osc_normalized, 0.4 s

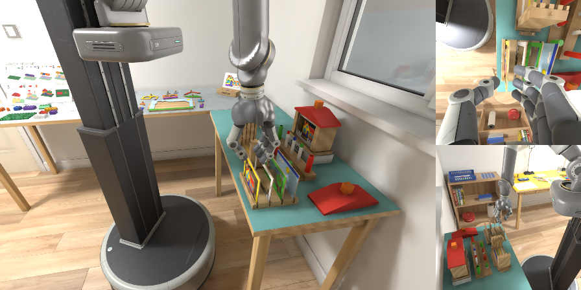R 464 -63 166, 9 4 -99, 89 44 10, 26, tips 0 -30 176, 30 19 178, 0 19 178, -30 19 178. Base. Camera 515 -580 500, -26 82 -52, 95 30 0

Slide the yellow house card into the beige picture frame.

[0.008, 0.033, -0.123, 0.000, 0.000, 0.000, 0.85, 0.000, 0.018, -0.001, 0.000, -0.004, -0.001, 0.000, -0.004, -0.001, 0.000, -0.004, -0.001, 0.000, 0.000, 0.000]
